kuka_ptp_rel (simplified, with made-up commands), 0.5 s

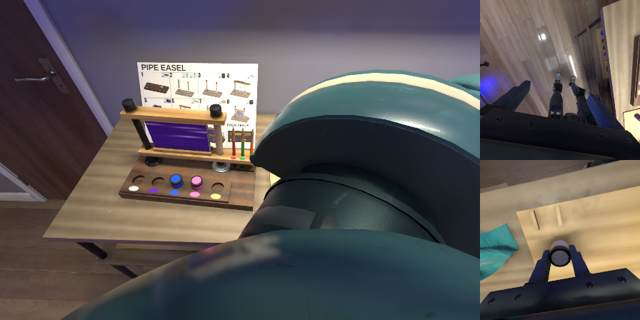R joints 59 133 -137 93 -46 25 -23, -119 -608 59, -1 0 -100, 82 57 -1, 35. L joints 105 50 -87 119 -75 98 -109, 376 179 337, 0 0 -100, 0 -100 0, 110. Torso joints 507. Base. Head -56 48. Camera 73 -66 593, 37 -55 -75, -83 -56 0

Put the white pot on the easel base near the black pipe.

R: PTP_REL {A1 -19.24, A2 2.06, A3 20.59, A4 23.42, A5 -21.05, A6 -3.88, A7 -9.14}
R: GRIP(0.0)
L: PTP_REL {A1 0.07, A2 -0.13, A3 0.02, A4 -0.05, A5 0.06, A6 0.05, A7 0.09}
